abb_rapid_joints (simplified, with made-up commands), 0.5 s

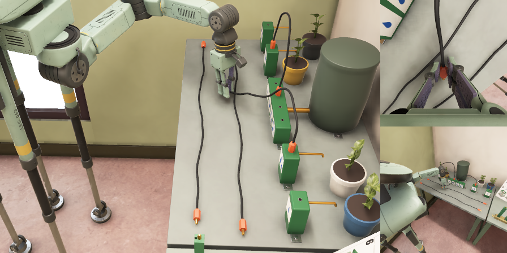R joints -82 98 79 105 80 91 8, 675 215 43, 10 -6 -99, -54 -84 -1, 16. Torso joints 559. Base. Camera 939 -894 905, -25 70 -67, 95 33 -1
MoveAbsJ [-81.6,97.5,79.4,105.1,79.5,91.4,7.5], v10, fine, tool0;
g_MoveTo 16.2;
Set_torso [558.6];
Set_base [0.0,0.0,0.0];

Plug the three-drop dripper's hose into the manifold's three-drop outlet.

MoveAbsJ [-86.6,95.1,70.6,111.4,83.3,79.2,-2.1], v150, fine, tool0;
g_MoveTo 0.3;
